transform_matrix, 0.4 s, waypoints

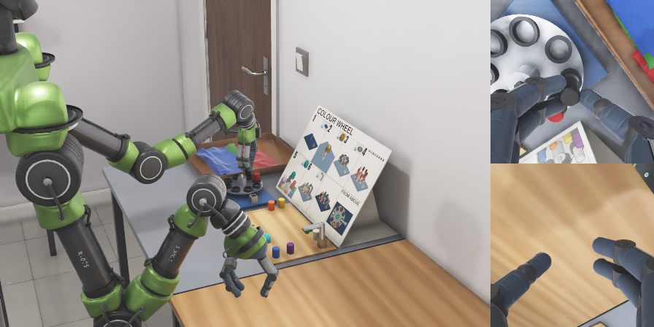R 446 -324 143, 9 0 -100, -77 64 -7, 40, tips 0 -29 145, 12 27 146, -12 28 147. L 728 421 77, -1 -1 -100, 70 71 -1, 11, tips 0 14 146, 12 -14 147, -12 -13 146. Base. Camera 15 -1468 972, 32 86 -40, 93 -36 -2
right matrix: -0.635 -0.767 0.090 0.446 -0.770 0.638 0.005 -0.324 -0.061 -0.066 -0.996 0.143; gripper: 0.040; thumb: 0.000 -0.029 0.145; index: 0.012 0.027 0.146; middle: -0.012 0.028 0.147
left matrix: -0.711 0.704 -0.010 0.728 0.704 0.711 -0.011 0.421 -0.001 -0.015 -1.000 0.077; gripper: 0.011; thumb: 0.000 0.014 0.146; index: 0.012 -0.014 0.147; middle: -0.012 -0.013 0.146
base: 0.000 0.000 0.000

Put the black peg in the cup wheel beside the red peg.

right matrix: -0.635 -0.767 0.090 0.446 -0.770 0.638 0.006 -0.324 -0.062 -0.065 -0.996 0.142; gripper: 0.039; middle: -0.012 0.027 0.147
left matrix: -0.717 0.697 0.005 0.728 0.697 0.717 0.006 0.421 0.001 0.008 -1.000 0.075; gripper: 0.000; thumb: 0.000 0.010 0.144; index: 0.012 -0.009 0.145; middle: -0.012 -0.010 0.145
